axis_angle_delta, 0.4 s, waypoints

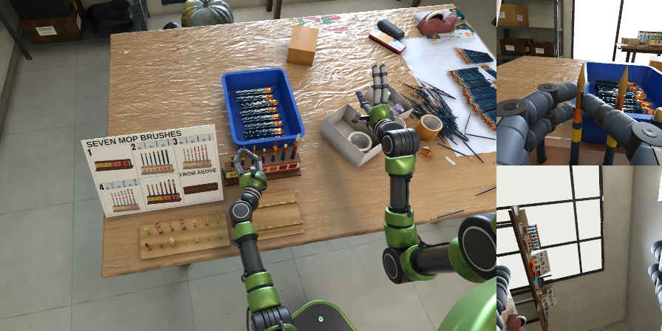R 597 -462 1160, 88 -41 26, -24 11 97, 126, tips 0 -75 146, 12 74 147, -12 74 147. L 722 -91 918, 94 -33 -1, -33 -94 -5, 2, tips 0 9 145, 12 -9 146, -12 -10 147. Base. Camera 195 296 1912, 41 -32 -85, -57 -82 3

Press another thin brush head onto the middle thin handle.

right position: 0.1 0.0 0.0; rotation: -1.00 -0.01 -0.04 0.1; thumb: 0.0 0.0 0.0; index: 0.0 0.0 0.0; middle: 0.0 0.0 0.0
left position: 0.0 0.1 -0.3; rotation: 0.36 0.93 0.02 0.8; gripper: 0.5; thumb: 0.0 0.3 0.0; index: 0.0 -0.2 0.0; middle: 0.0 -0.2 0.0
base: 0.0 0.0 0.0
